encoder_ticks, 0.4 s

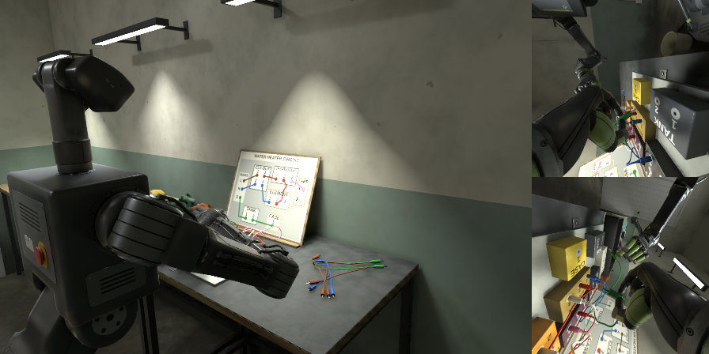R joints 56 10 -77 98 20 -33 -30, 487 197 148, 83 35 -43, -34 94 11, 3, tips 17 32 106, 19 54 108, 7 45 63, -10 43 56, -22 41 51. L joints 49 76 -64 87 150 -63 -153, 465 322 113, 64 -45 -62, 49 86 -12, 2, tips 18 -34 107, 19 -55 109, 7 -45 63, -10 -42 56, -22 -42 51. Torso joints 406. Base. Camera -227 -735 564, 72 67 -21, 68 -74 -4
2690,2161,1175,3168,2278,1669,1704,3,17,32,106,19,54,108,7,45,63,-10,43,56,-22,41,51,2602,2913,1325,3036,3758,1332,307,2,18,-34,107,19,-55,109,7,-45,63,-10,-42,56,-22,-42,51,406,0,0,2048

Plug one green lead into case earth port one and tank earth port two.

2680,2160,1174,3166,2267,1671,1704,0,16,33,105,20,48,105,7,45,63,-10,43,56,-22,42,51,2535,2891,1362,3015,3751,1338,273,0,19,-43,101,21,-45,103,7,-45,63,-10,-42,56,-21,-41,52,405,0,0,2048
